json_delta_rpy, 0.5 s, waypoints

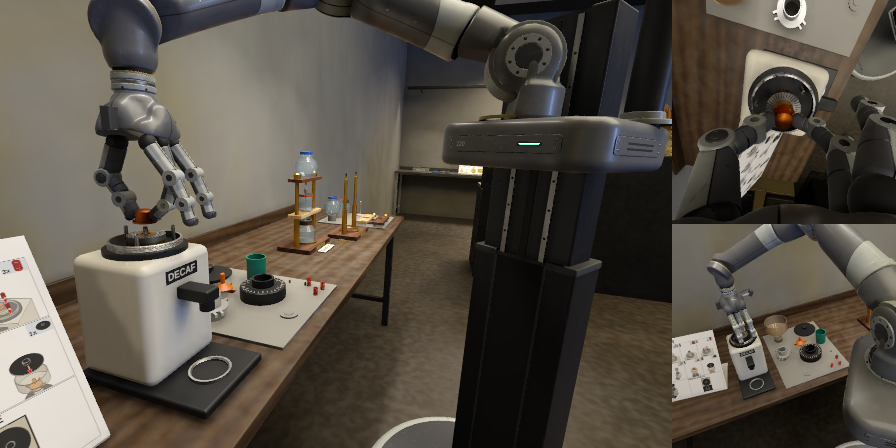R 669 -251 285, 0 0 -100, -77 64 0, 19, tips 0 -23 175, 30 95 176, 0 20 177, -30 95 176. Base. Camera 712 381 388, -54 -81 -21, -84 55 3

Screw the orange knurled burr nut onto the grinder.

{"arm": {"position": {"x": 0.5, "y": -1.6, "z": -14.7}, "rotation": {"roll": -0.1, "pitch": -0.1, "yaw": -0.1}, "grip": 0.03, "thumb": {"thumb_x": 0.0, "thumb_y": 20.9, "thumb_z": -8.8}, "index": {"index_x": 0.0, "index_y": -0.3, "index_z": 0.1}, "middle": {"middle_x": 0.0, "middle_y": -32.2, "middle_z": -15.2}, "ring": {"ring_x": 0.0, "ring_y": -0.3, "ring_z": 0.1}}, "base": {"forward": 0.1, "left": 0.0, "turn_left": 0.0}}
